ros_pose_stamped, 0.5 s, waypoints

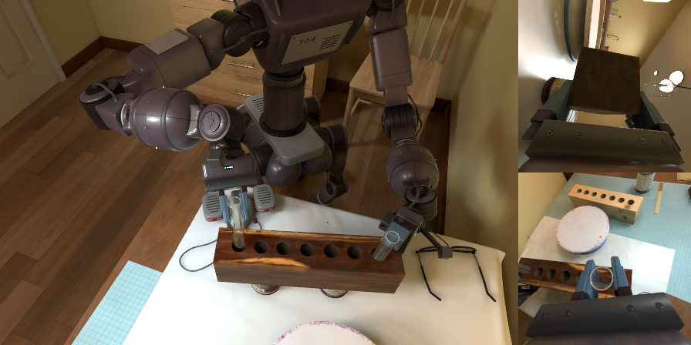R 691 -440 286, 79 -20 -59, -25 -97 -1, 23. L 810 -147 121, 43 -90 -1, 0 -1 100, 89. Camera 1074 -549 841, -62 26 -74, 41 91 -3
right_pose: {position: {x: 0.6908, y: -0.4397, z: 0.2863}, orientation: {x: 0.883, y: -0.115, z: 0.452, w: 0.054}}
right_gripper: {position: 0.0231}
left_pose: {position: {x: 0.8104, y: -0.1473, z: 0.1213}, orientation: {x: 0.693, y: 0.156, z: 0.155, w: 0.686}}
left_gripper: {position: 0.0892}

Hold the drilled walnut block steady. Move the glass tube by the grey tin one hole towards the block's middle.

right_pose: {position: {x: 0.7096, y: -0.4041, z: 0.3035}, orientation: {x: 0.886, y: -0.114, z: 0.446, w: 0.054}}
right_gripper: {position: 0.0182}
left_pose: {position: {x: 0.8106, y: -0.1465, z: 0.1227}, orientation: {x: 0.694, y: 0.157, z: 0.156, w: 0.685}}
left_gripper: {position: 0.0830}
